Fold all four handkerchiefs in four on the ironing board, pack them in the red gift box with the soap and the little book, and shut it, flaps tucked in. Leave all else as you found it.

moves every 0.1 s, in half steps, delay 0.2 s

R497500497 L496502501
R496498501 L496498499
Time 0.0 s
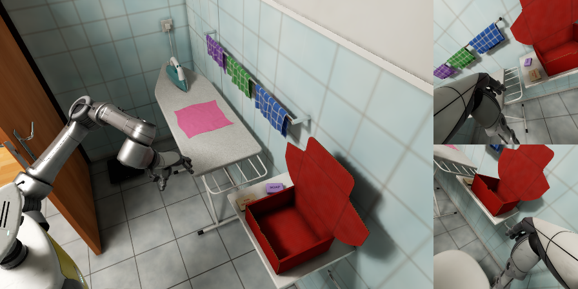C544 R512720292500600499573500569104t509490633i525612635m507613635r489613631e448708206 L453695409500600500428500431104t509510633i525388635m506387635r489387631e370649450

R496492501e521472509 L497492497e508506502
R496482499e521462509 L497484497e508496502
R496472499e519452508 L496474499e508488502
R496466499e519446508 L496468499e507482504
R496460501e520440511 L496460499e508476502
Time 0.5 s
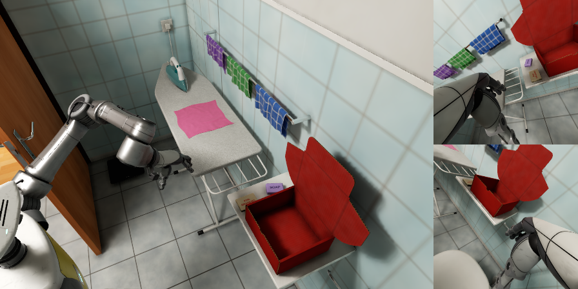C544 R512716292500600499573500569104t509490633i525612635m507613635r489613631e449705206 L453692408500600500428500431104t509510633i525388635m506387635r489387631e370646449

R496452501e522436511 L496454499e508472502
R496448499e522434511 L496448499e508470502
R496450499e520432511 L496450499e508468502
R494454499e521432509 L497456497e508470502
R494460501e521436509 L496462499e508474502
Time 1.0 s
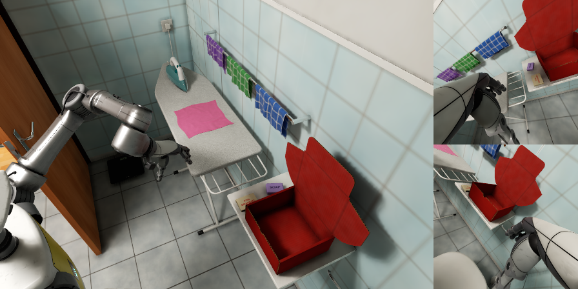C544 R512704292500600499573500569104t509490633i525612635m507613635r489613631e449693206 L453679409500600500428500431104t509510633i525388635m506387635r489387631e370634449

R496460501e522438511 L496462499e508476502
R496460501e522438511 L496462499e510478502
R496460499e520438511 L496462499e510478502
R496458499e520438511 L494460499e510476502
R496458499e520436511 L495460497e508474502
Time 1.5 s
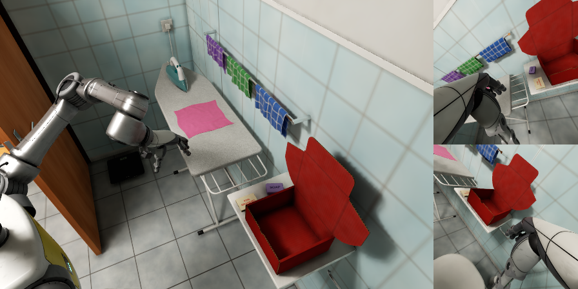C544 R512692292500600499573500569104t509490633i525612635m507613635r489613631e449683206 L453667409500600500428500431104t509510633i525388635m506387635r489387631e370624449

R496460501e520438511 L497460497e508474502
R494462501e520438511 L496462499e510476502
R496456499e520434511 L496458499e510474502
R496456499e520434511 L496458499e510474502
R496456501e522432511 L496456499e508472502
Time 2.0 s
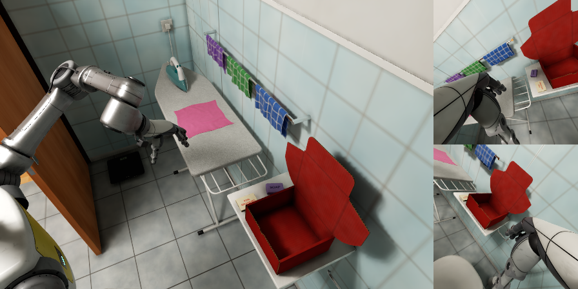C544 R512682292500600499573500569104t509490633i525612635m507613635r489613631e449672206 L453658409500600500428500431104t509510633i525388635m506387635r489387631e369613449

R494458501e522434511 L496458499e508474502
R494460499e522436511 L497460497e510476502
R496458499e522434511 L495460497e510474502
R496456501e524432512 L494458499e508472502
R494458501e524434512 L496460499e508476502
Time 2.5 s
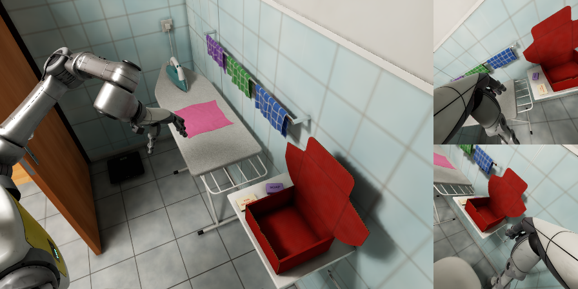C544 R512670292500600499573500569104t509490633i525612635m507613635r489613631e449661206 L453645408500600500428500431104t509510633i525388635m506387635r489387631e370601449

R494462501e522438511 L496464499e510480502
R496462499e522436511 L496464499e510478502
R496460499e524436512 L496462499e510476502
R496458501e524434512 L495458497e510476502
R494458501e524434512 L495458497e510476502
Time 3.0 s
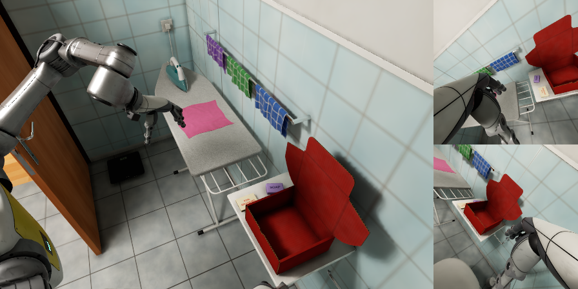C544 R512660292500600499573500569104t509490633i525612635m507613635r489613631e448650206 L453636409500600500428500431104t509510633i525388635m506387635r489387631e369591449

R494460501e524434512 L496462499e510476502
R494460499e524434512 L496462499e510476502
R496458499e524434512 L496460499e510476502
R496462501e524434512 L495462497e510476502
R496468501e522436511 L495470497e511480505
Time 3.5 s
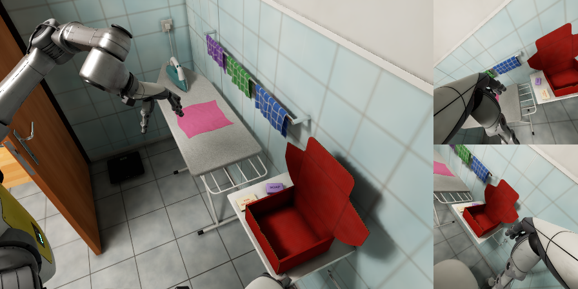C544 R512650292500600499573500569104t509490633i525612635m507613635r489613631e448640206 L453625409500600500428500431104t509510633i525388635m506387635r489387631e369580449

R494478501e522446511 L496480499e511490505
R494486499e522458511 L496488499e509502504
hold
hold
hold
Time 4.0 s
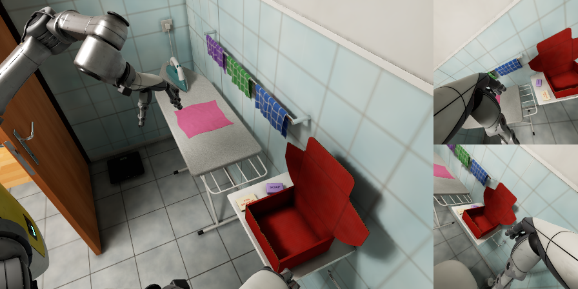C544 R512645292500600499573500569104t509490633i525612635m507613635r489613631e448634205 L453620409500600500428500431104t509510633i525388635m506387635r489387631e370574450

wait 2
L496504493496500499500
L498514483488500497500
L501526469477500495500e509540512
L502536455464500494500e506550518
L501542441453498491500e505562522
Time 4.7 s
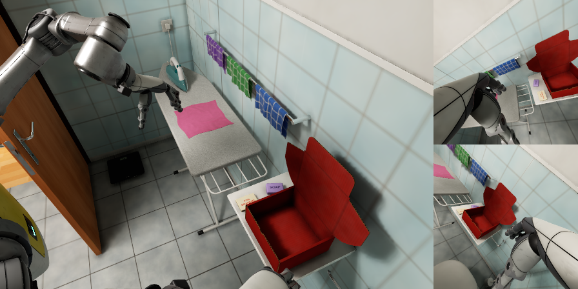C544 R512645292500600499573500569104t509490633i525612635m507613635r489613631e448634205 L454624404502599489428494431104t509510633i525388635m506387635r489387631e370577451

L499544426440494492500e504578528
L494540412428490493500e501588529
L490530403415486495500e494606534
L486514400402480498500e488616532
L485494404390472505500e480626532
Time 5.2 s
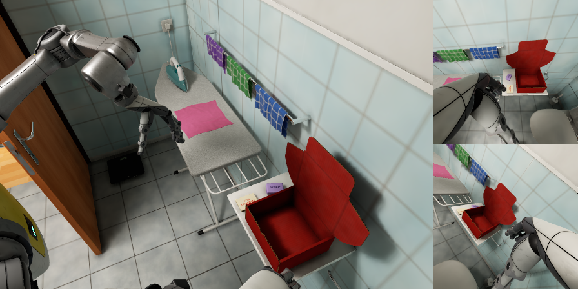C544 R512645292500600499573500569104t509490633i525612635m507613635r489613631e448634205 L455633380511574434432457440104t509510633i525388635m506387635r489387631e369593457

L484470418380466513500e475632527
L485450441370462519500e466642521
L488434473362458527500e455650516
L495426511356456538500e449656507
L501432556350456545500e441660497
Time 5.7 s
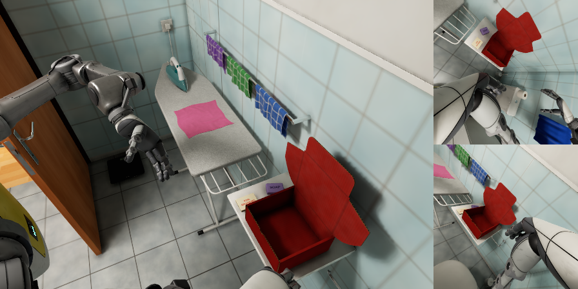C544 R512644292500600499573500569104t509490633i525612635m507613635r489613631e448634205 L453617363538479410457410503104t509510633i525388635m506387635r489387631e361621464

L504450597347456549500
L506480633344458552500
L502516661342458553500
L492558677342458552500
L477598677343456548500e416652437
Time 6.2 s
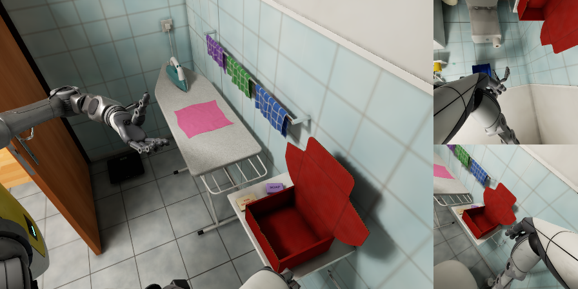C544 R512644292500600499573500569104t509490633i525612635m507613635r489613631e448634205 L457609400582443507470468590104t509510633i525388635m506387635r489387631e341652463

L459634667346454542500e415634431
L440662650354450536500e416612429
L421682625363448534500e418594430
L405692597373446532500e421576432
L391688569385442529500e428558438
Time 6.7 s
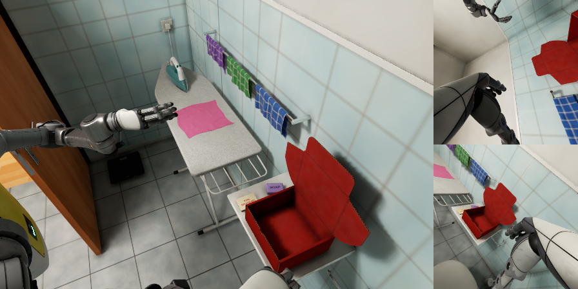C544 R512644292500600499573500569104t509490633i525612635m507613635r489613631e448634205 L446646439574522564436553555104t509510633i525388635m506387635r489387631e316681448

L383676545397442527500e435544444
L382662522412444527500e442534450
L384642506424446525500e453524456
R496500501 L390620495437450522500e461518464
L402600487448458521500e471512473
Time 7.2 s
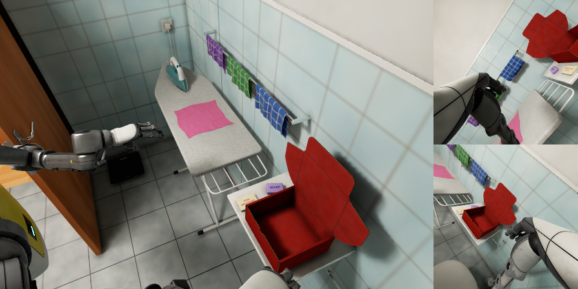C544 R512644292500600499573500569104t509490633i525612635m507613635r489613631e448634205 L413696448531589535419543461104t509510633i525388635m506387635r489387631e294692432

L417578485459466519500e482508481
L434556485470472516500e493504488
L453538489481480510500e503504497
L475520494490490506500
L490508498
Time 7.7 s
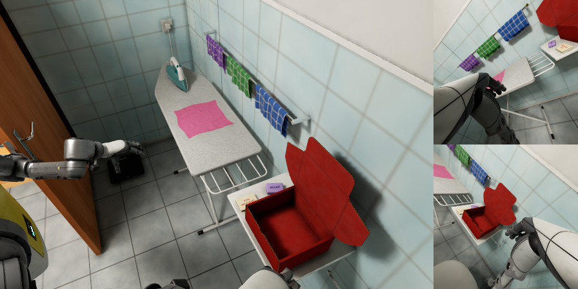C544 R512645292500600499573500569104t509490633i525612635m507613635r489613631e448633205 L396711444514598513428519433104t509510633i525388635m506387635r489387631e284694424

L496502499
hold
hold
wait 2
L494504499
L492504498
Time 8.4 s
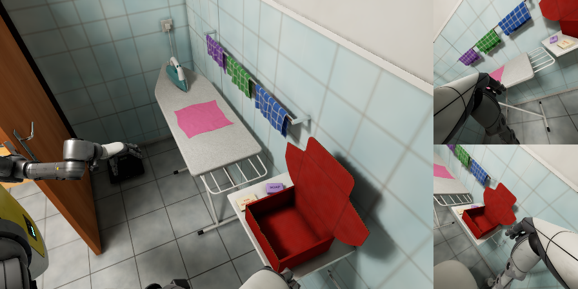C544 R512645292500600499573500569104t509490633i525612635m507613635r489613631e448634205 L395712444513598512429517432104t509510633i525388635m506387635r489387631e284695424

hold
L496502499
hold
hold
R496502499
R499512496500502500500
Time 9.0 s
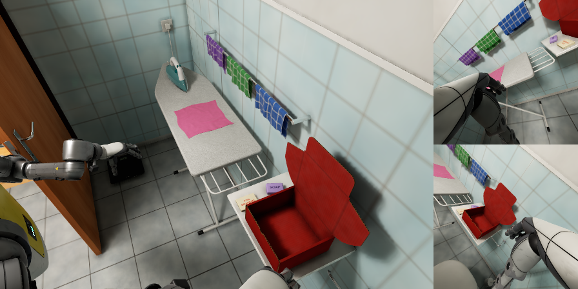C544 R512645292500600499573500569104t509490633i525612635m507613635r489613631e448634205 L395712444513598512429517432104t509510633i525388635m506387635r489387631e283694424

R504526493501506502500e523498516
R508544492501510504500e523516518
R512562493501514504500e525530524
R514582495501516506500e521546525
R512598501502516509500e523558534
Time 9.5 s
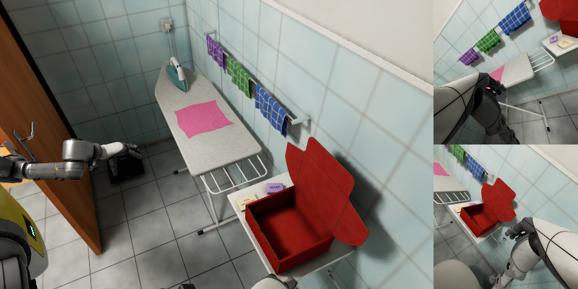C544 R515654291497600500577502563104t509490633i525612635m507613635r489613631e447641206 L395712444513598512429517432104t509510633i525388635m506387635r489387631e283694424

R507612514502516511500e523572542
R499626531500516510500e526584555
R488636551498514510500e525596569
R476640577498510510500e526604584
R461638604498506508500e525608602
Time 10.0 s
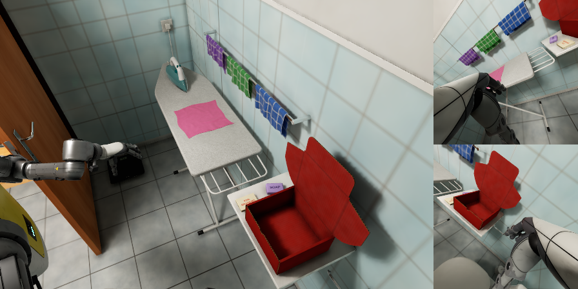C544 R516688298486599501586511550104t509490633i525612635m506613635r489613631e446662215 L395712444513598512429517432104t509510633i525388635m506387635r489387631e283694424

R447630629499500506500e524610618
R430616650499496504500e521606632
R413600669498492500500e517598646
R397578679499488496500
R384556682502486492500
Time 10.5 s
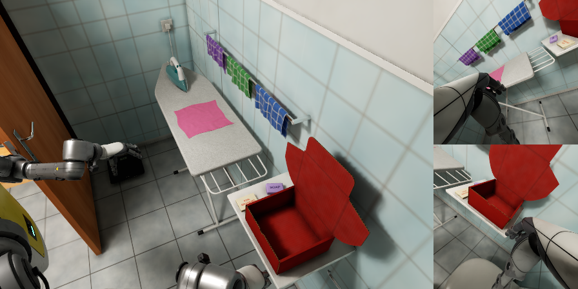C544 R502717331482598499585516551104t509490633i525612635m506613635r489613631e447689241 L395712444512598512429517432104t509510633i525388635m506387635r489387631e283694424

R372536680503486488500
R365514672504484484500e494548657
R360496658506482483500e495532647
R361480640510482482500e489522637
R365470621512486482500e483514625
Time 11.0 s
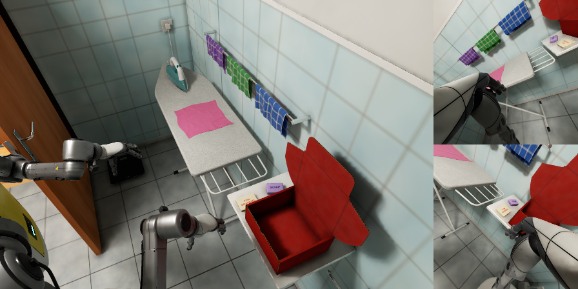C544 R469724377494600499578506562104t509490633i525612635m506613635r489613631e443705278 L394712444513598512429517432104t509510633i525388635m506387635r489387631e283694423

R377468597512488484500e480506610
R388468575512492484500e480500594
R405472554509494486500e480498577
R425476538509496490500e485496562
R447482523507498496500e492494545
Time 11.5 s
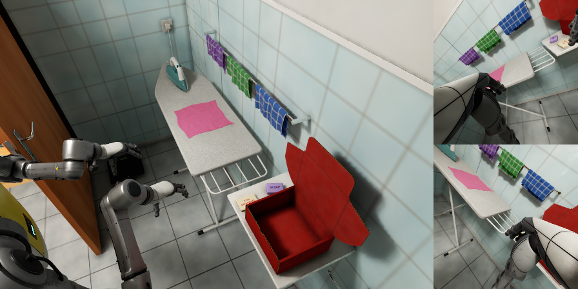C544 R439715402510599509572487568104t509490633i525612635m506613635r489613631e435708303 L394712444513598512429517432104t509510633i525388635m506387635r489387631e283694423

R469488511505500497500e499494529
R485498501
R497502497
hold
hold
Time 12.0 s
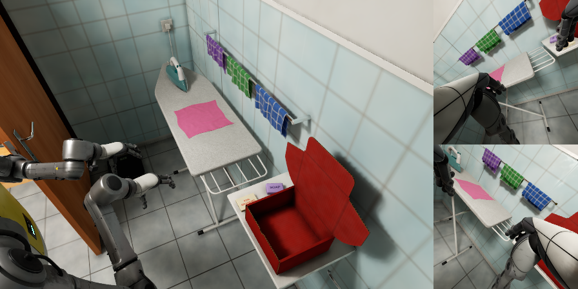C544 R431712406513598512571483568104t509490633i525612635m506613635r489613631e432707308 L394712444513598512429517432104t509510633i525388635m506387635r489387631e283694423

hold
hold
R499502496
R497502493
hold
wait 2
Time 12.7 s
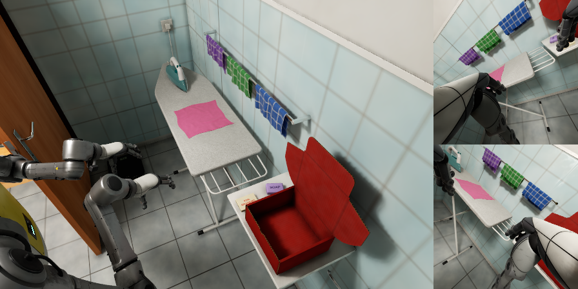C544 R431712406513598512571483568104t509490633i525612635m506613635r489613631e432708307 L394712444513598512429517432104t509510633i525388635m506387635r489387631e283694423

B502501497
B510504487
B522509473
B534513459
B543517448
B550519441
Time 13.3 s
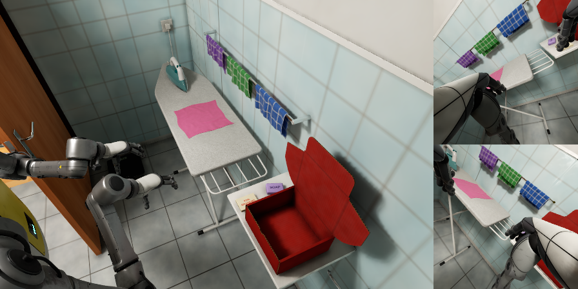C544 R438712406513598512575482564104t509490633i525612635m506613635r489613631e435707309 L403712446514598512425518436104t509510633i525388635m506387635r489387631e295694436

B552519437
B551518438
B546517444
B539515454
B528511466
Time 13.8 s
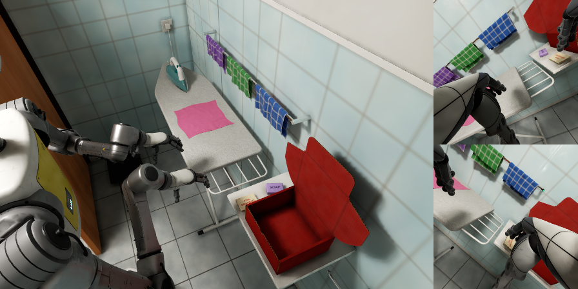C544 R469713409515599508587483546104t509490633i525612635m506613635r489613631e444708314 L444713456515598508413517453104t509510633i525388635m506387635r489387631e335694468

B515506481
hold
hold
hold
hold
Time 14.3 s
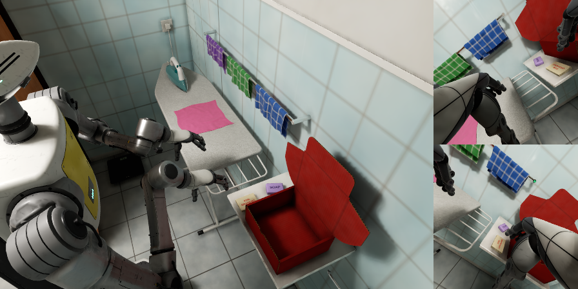C544 R479712408516598507591483539104t509490633i525612635m506613635r489613631e447708315 L458712457516598507410518461104t509510633i525388635m506387635r489387631e349695476

hold
hold
hold
hold
hold
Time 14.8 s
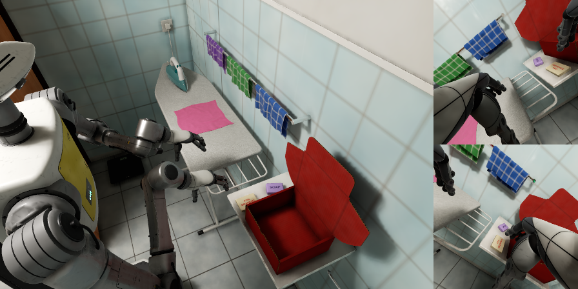C544 R481713408516599507591483539104t509490633i525612635m506613635r489613631e448708315 L460713457516599507410517461104t509510633i525388635m506387635r489387631e349695476

hold
L500500498
B504506500
B512516500
B520527500
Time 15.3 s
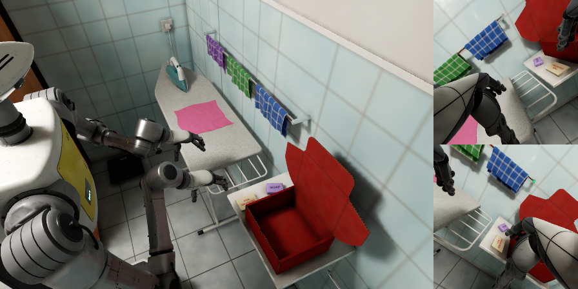C544 R480712408516598507590483539104t509490633i525612635m506613635r489613631e448708316 L459712457516598507410517461104t509510633i525388635m506387635r489387631e349695477

R505504505 B526537500
B531545499
B535550499
B537552500
B536551500
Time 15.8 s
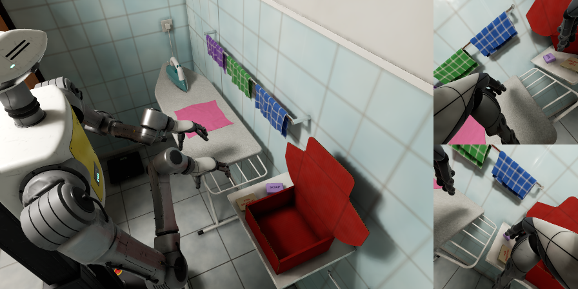C544 R485713430516599506591483539104t509490633i525612635m506613635r489613631e454707339 L464713478516598507410517461104t509510633i525388635m506387635r489387631e356695501

B533548500
B530542500
B525534500
B517523500
B508512500
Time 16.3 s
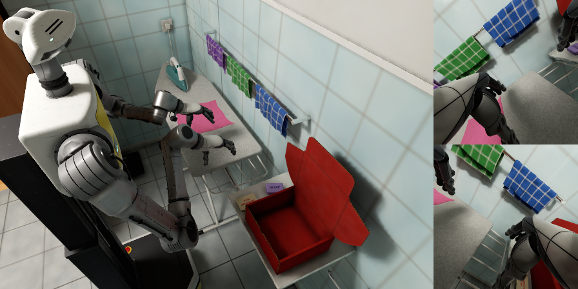C544 R492713461516599506591483539104t509490633i525612635m506613635r489613631e460707368 L471713510516599506410517461104t509510633i525388635m506387635r489387631e362694529

B502507500
B500511500
B500521500
B500532500
B501542500
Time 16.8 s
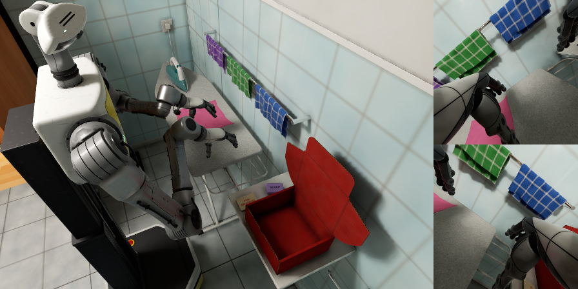C544 R491712465516598507591482539104t509490633i525612635m506613635r489613631e459707376 L470712513516598507410518461104t509510633i525388635m506387635r489387631e361694537

B501550500
B501556500
B500560500
B500563500
B501564500
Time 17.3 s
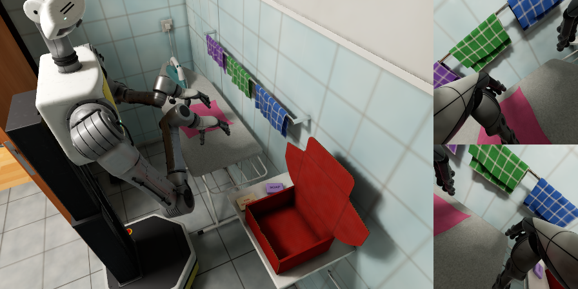C544 R482713490516598507590483539104t509490633i525612635m506613635r489613631e449707401 L461713539516598507410517461104t509510633i525388635m506387635r489387631e351694562

B501562500
B501559500
B501554500
B501548500
B500539500
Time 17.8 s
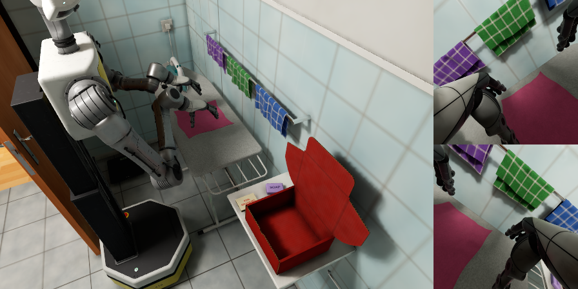C544 R469713520516598506590483539104t509490633i525612635m506613635r489613631e436707430 L448713569516598507410517461104t509510633i525388635m506387635r489387631e339694591

B500530500
B500519500
B500509500
hold
hold
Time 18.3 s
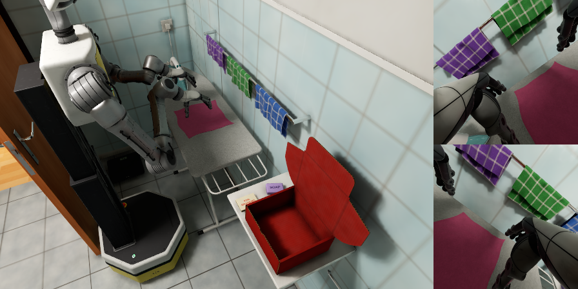C544 R462713535516598506590483539104t509490633i525612635m506613635r489613631e431707442 L441713584516598506410517461104t509510633i525388635m506387635r489387631e334694604

hold
hold
hold
hold
hold
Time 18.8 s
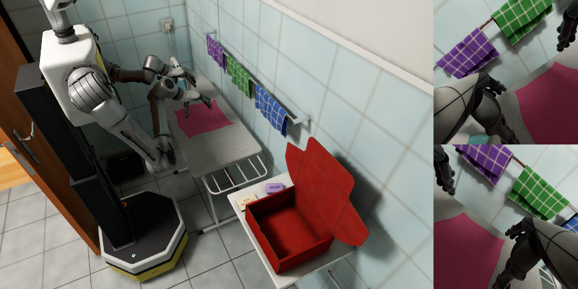C544 R462713535516598507590483539104t509490633i525612635m506613635r489613631e431707443 L442713584516598507410517461104t509510633i525388635m506387635r489387631e333694604

hold
R497502495t500502500i500499500m500499500r500499500 L497500495t500498500i500501500m500501500r500501500
R495504495t500509502i500495501m500497500r500495500 L495504495t500491502i500505501m500503500r500505500
R492510492500500502500t500502500i500498500r500497500 L492510490500500502500t500498500i500502500r500503500
R490514489499500504500t500503500i500496500m500495500r500495500 L489516485499500504500t500497500i500504500m500505500r500505500
